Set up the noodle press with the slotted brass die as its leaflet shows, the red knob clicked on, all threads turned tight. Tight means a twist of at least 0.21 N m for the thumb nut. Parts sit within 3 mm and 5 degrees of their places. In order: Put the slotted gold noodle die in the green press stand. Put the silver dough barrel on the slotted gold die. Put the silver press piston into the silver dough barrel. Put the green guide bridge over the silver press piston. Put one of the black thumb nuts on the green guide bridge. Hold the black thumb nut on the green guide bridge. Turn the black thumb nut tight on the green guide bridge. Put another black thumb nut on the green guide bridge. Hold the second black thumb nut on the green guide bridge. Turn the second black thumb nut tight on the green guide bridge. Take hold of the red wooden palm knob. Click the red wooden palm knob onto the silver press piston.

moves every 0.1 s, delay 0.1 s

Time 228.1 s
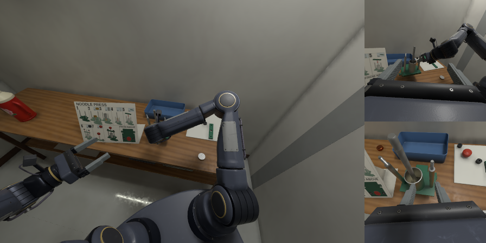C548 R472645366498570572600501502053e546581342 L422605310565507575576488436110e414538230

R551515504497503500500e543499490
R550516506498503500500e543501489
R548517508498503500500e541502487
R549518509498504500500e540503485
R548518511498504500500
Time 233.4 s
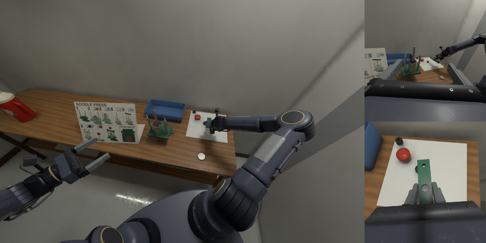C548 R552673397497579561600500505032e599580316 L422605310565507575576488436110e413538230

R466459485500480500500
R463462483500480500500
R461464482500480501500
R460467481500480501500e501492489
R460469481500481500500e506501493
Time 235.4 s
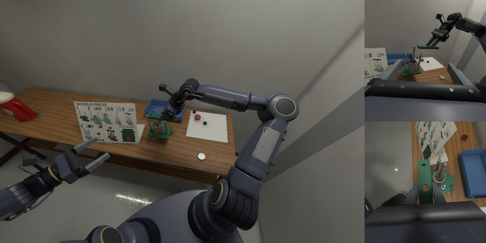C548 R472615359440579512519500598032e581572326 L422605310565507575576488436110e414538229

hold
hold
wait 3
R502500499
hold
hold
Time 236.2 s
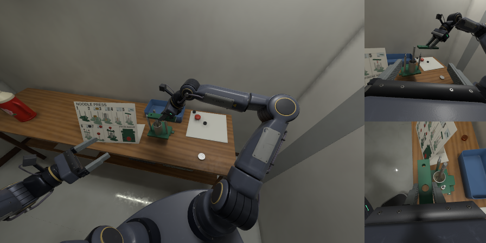C548 R473615359439579512520501598032e582572326 L422605310565507575576488436110e414538229

hold
R492499510
R484500521500500499500
R480501526
R479500527
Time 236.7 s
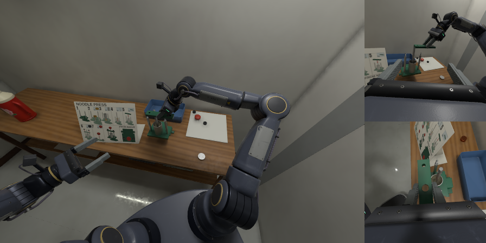C548 R468616366440579511519501598032e577574329 L422605311565507575576488436110e414538229

R480499527501500500500
R481500525
R487503518
R493505509
R498506502
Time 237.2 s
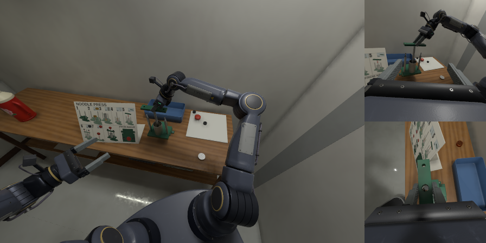C548 R459617378441580511519500598032e565579338 L422605310565507575576488436110e414538229

R500507500
R501514499500500500500
R501521499
R501521499
R501517499
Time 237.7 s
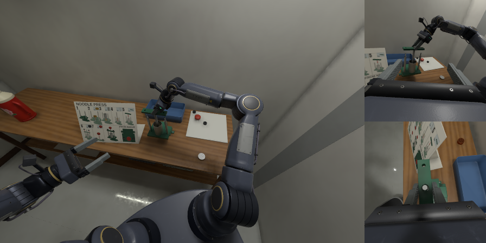C548 R458626378441580511519500598032e564582339 L422605310565507575576488436110e414538229

R501512499
R501509499
R501506499
R501505499
hold
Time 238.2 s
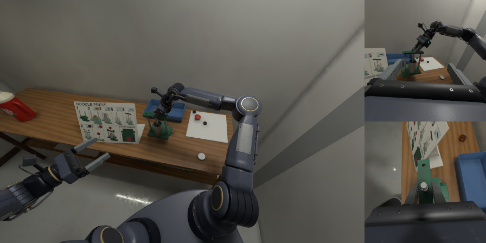C548 R458632378441580511519500598032e565585340 L422605310565507575576488436110e414538229

R501500499
hold
hold
R500506499
R500513499
R501512499
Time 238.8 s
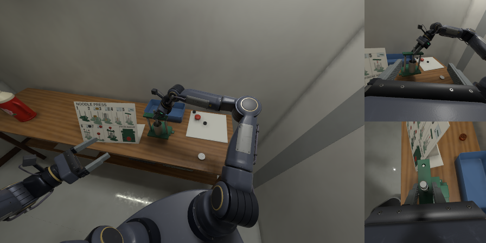C548 R458634379441580511519500598032e565585341 L422605310565507575576488436110e414538229

R501508499
hold
hold
R500499499
hold
hold
hold
R501500499500500500516
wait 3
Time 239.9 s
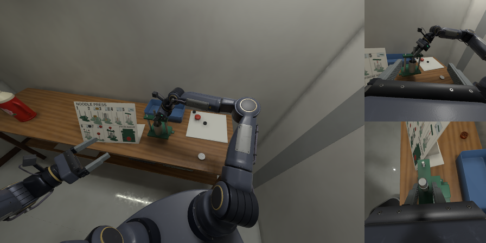C548 R458638378440579511519500598032e566587341 L422605310565507575576488436110e414538229

hold
hold
hold
hold
R509489498
R518479496500501499504
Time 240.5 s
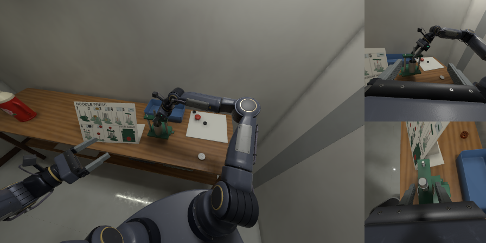C548 R459637378441580511519500598048e566587341 L422605310565507575576488436110e414538229

R526475498499504498500
R530476503498508498500
R536484514497512496500
R539494524497515495500
R538505532497516496500
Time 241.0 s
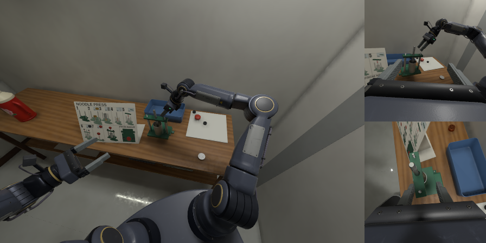C548 R475627382447583517533502594052e574579335 L422605310565507575576489436110e414538230

R537513536498517496500
R533519536498517496500
R532522537499517497500
R530524536500517498500
R530527536500518497500
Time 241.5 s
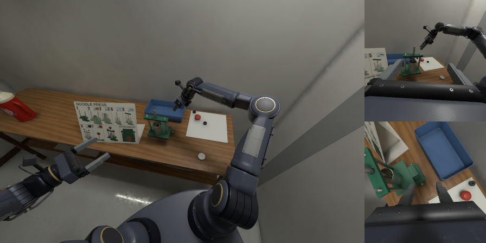C548 R493636402459587529561503579052e576579333 L422605310565507575576488436110e414538229

R527529534500518498500
R527530533501518498500
R527531532502517499500
R526531531502517499500
R525533530502517500500
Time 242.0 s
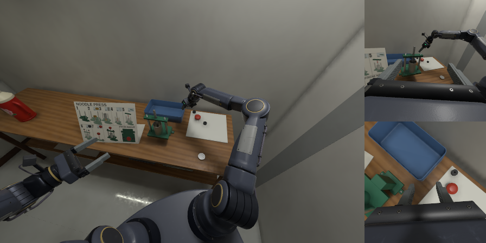C548 R508653421473588540584500555052e574585337 L422605310565507575576488436110e414538229

R525534531503518500500
R525536531504518500500
R523534529505517501500
R523535528505517502500
R522533526505515502500
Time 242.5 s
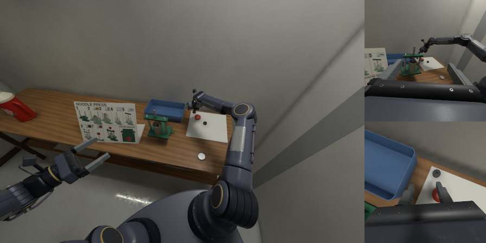C548 R521672438488585551597499525052e568596343 L422605310565507575576488436110e414538229

R516526521504512501500
R510516514503508501500
R505507507502505500500
hold
hold
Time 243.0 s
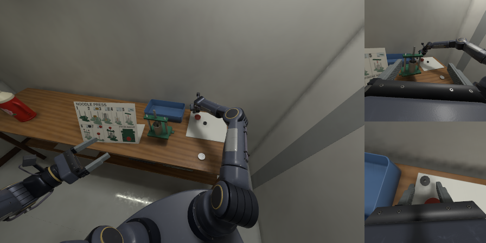C548 R528682446495582557600500509052e563606347 L422605310565507575576488436110e414538229

R500499499
R500500500
R499503501500505500500
R498506502500511501500
R497508504501514500500
R498511505500516500500
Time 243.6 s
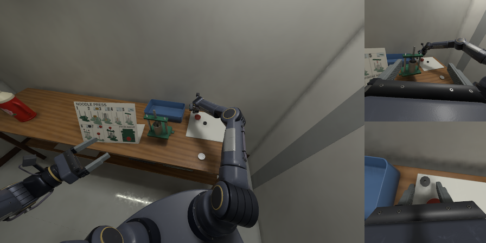C548 R527684447499582557600500501052e560607348 L422605310565507575576488436110e414538229

R499514506500513500500
R500516508500510500500
R501515508
R501512506
R502507503501500500500
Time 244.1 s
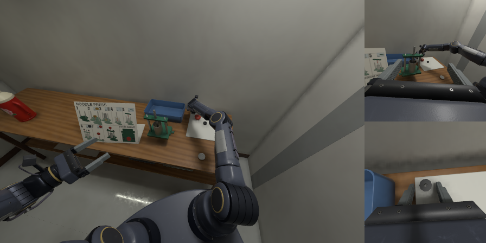C548 R527692451511582556598500480052e548616350 L422605310565507575576488436110e414538229

hold
hold
R500499499500500500460
R500499499500500500460
R500499499500500500460
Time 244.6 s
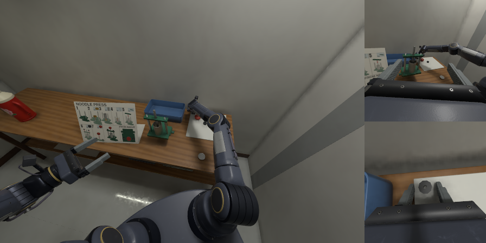C548 R527694452511582556598500480052e547619350 L422605310565507575576489436110e414538229

R501498499500500500460
R500499499500500500470
hold
hold
hold
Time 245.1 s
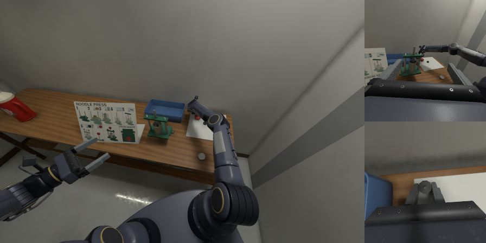C548 R527694452511582556598500480029e547619350 L422605310565507575576488436110e414538229

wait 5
R500498499
hold
hold
hold
R499484498
R498468497500499500500
R493457493500497500500
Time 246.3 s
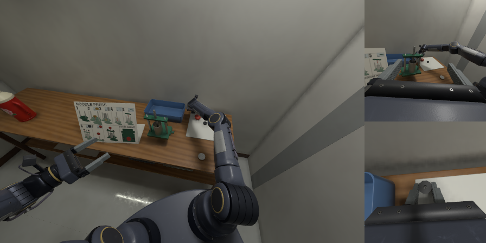C548 R527689452511582556598500480029e547617350 L422605310565507575576488436110e414538229

R487454488500495500500
R480455483500495500500
R475457479500495500500
R472461476500496500500
R470464475500496500500
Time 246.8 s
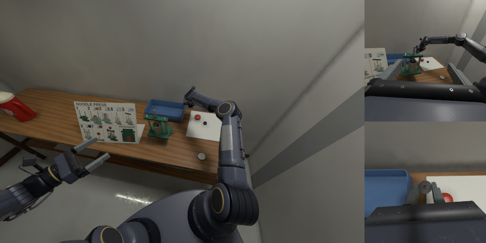C548 R516664443507581558599500489029e553593346 L422605310565507575576488436110e414538229

R466466473499495500500
R466469473499495500500
R465471473500495501500
R464472472500495501500e494482493
R463474472499496500500e490486494
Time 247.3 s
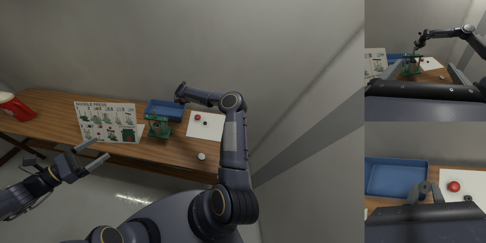C548 R499649430501582558600500497029e551581342 L422605310565507575576488436110e414538229

R463475473500496500500
R461475472500495500500
R461475473500495500500
R461477473500495500500
R460476472500495500500
